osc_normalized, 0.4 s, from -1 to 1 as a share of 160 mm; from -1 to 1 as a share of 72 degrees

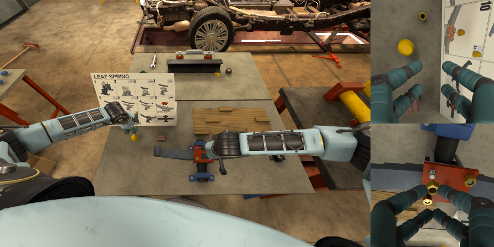R 370 -49 187, 26 11 -96, -38 93 0, 11, tips 19 -13 130, 19 14 130, -19 6 128, -19 -6 127. L 464 375 125, 32 10 -94, 93 18 33, 25, tips 18 21 131, 19 -21 131, -19 -20 131, -19 21 131. Base. Head 12 57. Camera 123 17 774, 53 11 -84, 20 -98 0

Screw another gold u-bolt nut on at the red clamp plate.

[0.006, 0.005, -0.023, -0.001, -0.003, 0.001, 1.00, 0.000, 0.000, 0.000, 0.000, -0.006, 0.000, 0.000, 0.000, 0.000, 0.000, 0.000, 0.000, 0.008, 0.342, -0.167, -0.219, -0.030, 0.411, 0.55, 0.000, 0.000, 0.000, 0.000, 0.000, 0.000, 0.000, 0.000, 0.000, 0.000, 0.000, 0.000, 0.000, 0.000, 0.000, 0.000, 0.000]
